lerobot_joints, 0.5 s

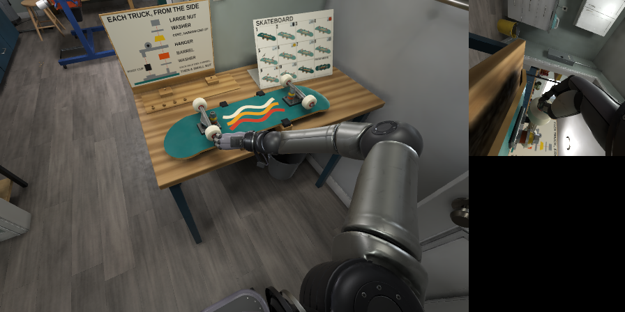R joints 99 60 43 90 54 -33 155, 586 -187 100, 85 20 -48, -4 95 31, 0, tips 13 36 103, 16 42 104, 6 38 53, -9 36 47. Torso joints 789. Base. Head -25 52. Camera 120 -34 635, 56 -26 -79, -42 -91 0
{"j1.pos": 99.0, "j2.pos": 60.2, "j3.pos": 43.5, "j4.pos": 90.4, "j5.pos": 54.2, "j6.pos": -33.4, "j7.pos": 154.9, "grip.pos": 0, "thumb_x.pos": 12.7, "thumb_y.pos": 35.6, "thumb_z.pos": 102.6, "index_x.pos": 15.8, "index_y.pos": 42.5, "index_z.pos": 103.7, "middle_x.pos": 5.5, "middle_y.pos": 37.7, "middle_z.pos": 53.0, "ring_x.pos": -8.9, "ring_y.pos": 36.4, "ring_z.pos": 47.0, "t1.pos": 789.2, "forward.pos": 0.0, "left.pos": 0.0, "turn_left.pos": 0.0, "pan.pos": -24.9, "tilt.pos": 51.9}

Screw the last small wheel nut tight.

{"j1.pos": 99.1, "j2.pos": 60.0, "j3.pos": 43.7, "j4.pos": 89.6, "j5.pos": 54.3, "j6.pos": -34.4, "j7.pos": 155.6, "grip.pos": 0, "thumb_x.pos": 13.7, "thumb_y.pos": 40.6, "thumb_z.pos": 101.6, "index_x.pos": 15.5, "index_y.pos": 36.9, "index_z.pos": 102.1, "middle_x.pos": 5.6, "middle_y.pos": 36.4, "middle_z.pos": 60.9, "ring_x.pos": -8.0, "ring_y.pos": 33.9, "ring_z.pos": 52.8, "t1.pos": 789.8, "forward.pos": 0.1, "left.pos": 0.0, "turn_left.pos": 0.0, "pan.pos": -24.9, "tilt.pos": 51.9}
